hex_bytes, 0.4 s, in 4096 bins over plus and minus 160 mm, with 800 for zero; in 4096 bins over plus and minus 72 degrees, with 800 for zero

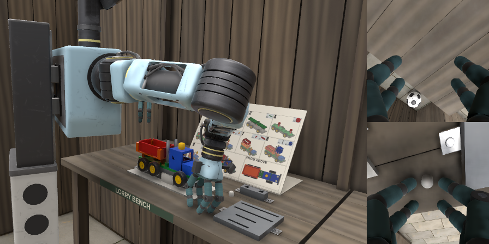R 63 368 759, -18 98 -12, 54 0 -84, 28, tips 19 -23 131, 19 22 131, -19 22 131, -19 -22 131. L -164 229 1318, 0 100 0, 9 0 -100, 70, tips 18 43 131, 19 -43 131, -19 -43 131, -19 43 131. Base. Camera 389, 1 18 98, 100 -4 0

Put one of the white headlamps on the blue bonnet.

8097E8808800800800BED8008008008008008008008008008008008008008008008008008005E6800800800800800800800800800800800800800800800
